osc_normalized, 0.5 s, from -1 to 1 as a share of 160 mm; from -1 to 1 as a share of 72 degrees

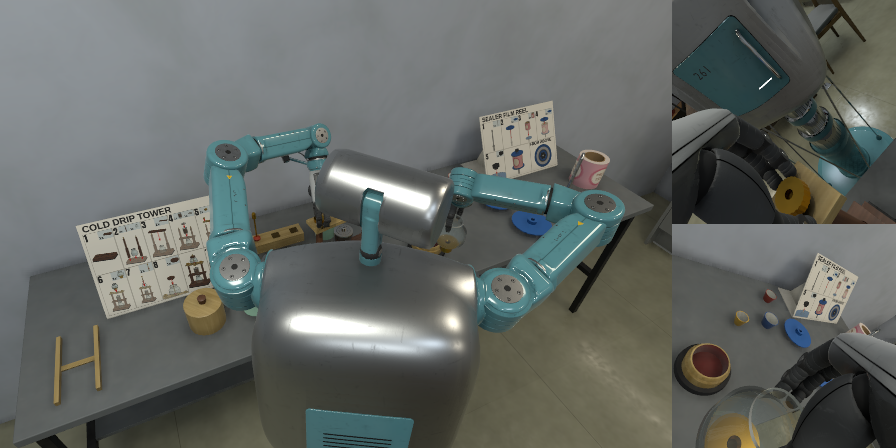R 482 -238 321, 0 0 -100, 92 -38 0, 51, tips 15 12 124, 21 77 126, 5 78 125. L 444 139 329, 1 1 -100, 94 35 1, 36, tips 15 -21 125, 21 -72 126, 4 -72 125. Base. Camera -472 20 1104, 75 6 -65, 9 -100 2

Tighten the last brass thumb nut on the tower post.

[0.000, 0.000, 0.000, 0.000, 0.000, 0.000, 0.24, 0.000, 0.000, 0.000, 0.000, 0.000, 0.000, 0.000, 0.000, 0.000, 0.004, -0.003, 0.003, -0.007, -0.001, 0.783, 0.24, 0.000, 0.000, 0.000, 0.000, 0.000, 0.000, 0.000, 0.000, 0.000, 0.000, 0.000, 0.000]
